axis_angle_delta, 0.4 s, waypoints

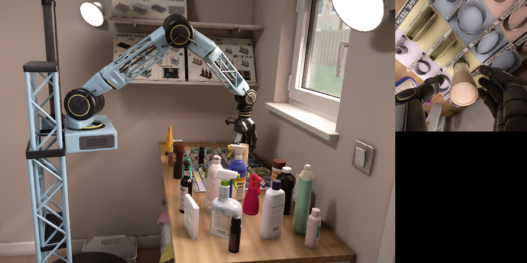R 794 -114 144, 3 1 -100, 85 52 3, 78, tips 0 -51 176, 30 48 178, 0 51 178, -30 49 178. Camera -28 -1454 644, 38 89 -25, 92 -38 4

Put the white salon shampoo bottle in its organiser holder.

position: 0.3 -0.8 6.3; rotation: -0.05 1.00 -0.04 0.5; gripper: 7.8; thumb: 0.0 -0.1 0.0; index: 0.0 0.0 0.0; middle: 0.0 -0.2 0.0; ring: 0.0 0.1 0.0
